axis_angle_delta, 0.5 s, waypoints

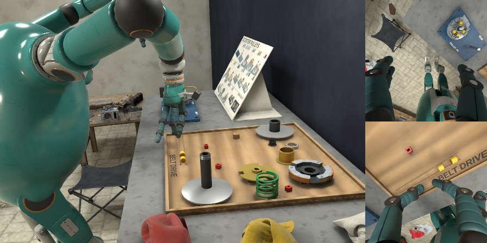R 275 -368 75, 0 1 -100, -92 -39 -1, 56, tips 0 -13 146, 12 19 146, -12 101 130. L 488 148 284, 0 0 -100, 0 -100 0, 126, tips 0 75 145, 12 -74 147, -12 -74 147. Base. Camera -317 -1100 441, 60 72 -34, 75 -66 -7

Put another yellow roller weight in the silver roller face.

right position: -2.7 -3.7 -2.5; rotation: -0.07 0.05 -1.00 3.9; thumb: 0.0 0.0 0.0; index: 0.0 0.0 0.0; middle: 0.0 0.3 -0.3
left position: 0.0 0.0 0.0
base: 0.0 0.0 0.0
